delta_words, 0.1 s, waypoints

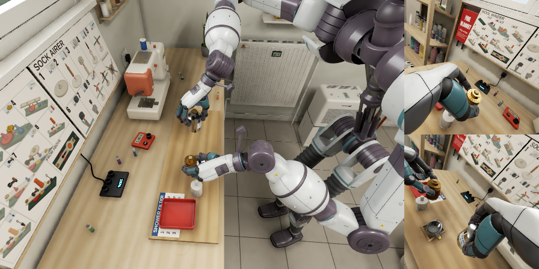R -28 657 688, 0 100 0, -92 0 -39, 50, tips 22 17 153, 30 86 154, 6 89 155. L -31 670 473, -60 57 56, 68 0 73, 23, tips 21 -28 153, 22 -87 155, 9 -56 78. Camera 850, 1 74 68, 100 -1 0

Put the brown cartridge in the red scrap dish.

R up 1 near 1 close 15t501535492i499479494m501487496 L left 30 down 3 near 88 ccw 2 close 15t502477495i504523495m500500501
